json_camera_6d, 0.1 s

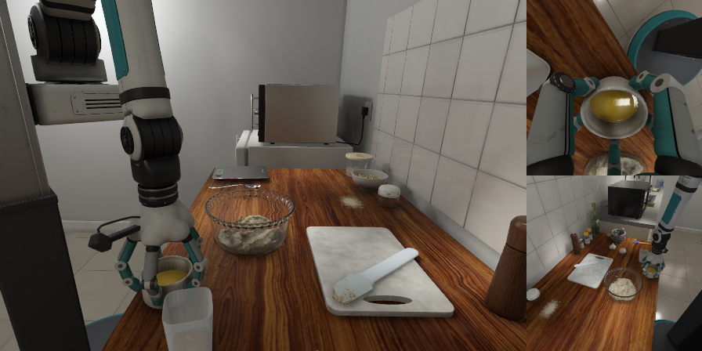R -169 182 506, -1 95 30, 1 -30 95, 79, tips 0 -48 146, 46 -15 146, 28 39 146, -28 38 146, -45 -15 146. Camera 358, 1 -95 -30
{"arm": {"position": [-0.169, 0.182, 0.506], "rotation": [-1.000, -0.014, 0.005, 0.009, -0.304, 0.952], "gripper": 0.079, "thumb": [0.000, -0.048, 0.146], "index": [0.046, -0.015, 0.146], "middle": [0.028, 0.039, 0.146], "ring": [-0.028, 0.038, 0.146], "little": [-0.045, -0.015, 0.146]}}

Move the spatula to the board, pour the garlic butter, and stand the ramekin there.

{"arm": {"position": [-0.169, 0.180, 0.506], "rotation": [-1.000, -0.014, 0.005, 0.009, -0.304, 0.952], "gripper": 0.065, "thumb": [0.000, -0.022, 0.137], "index": [0.010, -0.004, 0.131], "middle": [0.007, 0.008, 0.132], "ring": [-0.006, 0.009, 0.131], "little": [-0.010, -0.003, 0.131]}}
